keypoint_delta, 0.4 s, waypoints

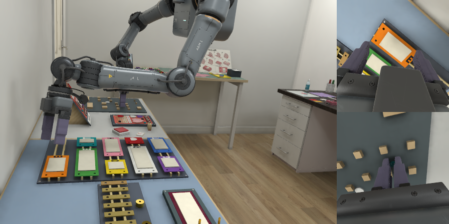R -212 430 1582, 0 100 0, 25 0 -97, 12. L -313 349 830, -5 95 -32, -65 21 73, 94. Base. Camera 1276, 3 27 96, 100 -10 0

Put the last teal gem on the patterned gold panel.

R506468466500501494502501504 L500500500 B500500500
